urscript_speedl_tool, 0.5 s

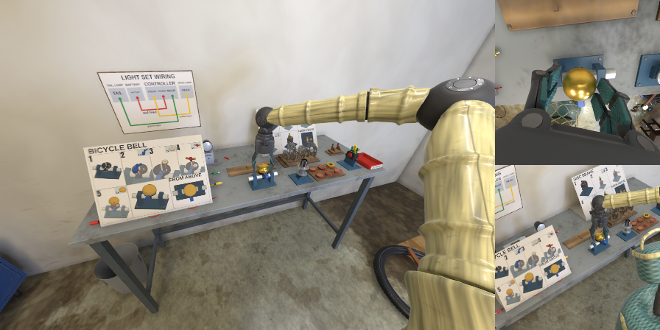R 73 432 651, -1 100 0, 100 1 -8, 65. Camera 541, 0 55 84, 100 0 0

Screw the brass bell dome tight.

speedl(in_tool([0.000, 0.002, 0.002, 0.00, 0.00, 0.35]), a=5)
rq_move(141)
